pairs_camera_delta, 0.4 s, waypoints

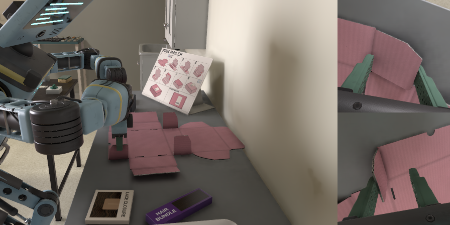R -171 99 1047, -9 74 66, -16 -67 73, 46. L -219 48 1329, 2 98 20, -18 -19 96, 60. Base. Camera 538, 2 -94 -35

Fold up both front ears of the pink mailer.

R: position x=-9 y=-4 z=+51 rotation rx=+0.5 ry=+0.0 rz=+0.0 grip=-15 | base forward=+0 left=+0 turn_left=+0.0
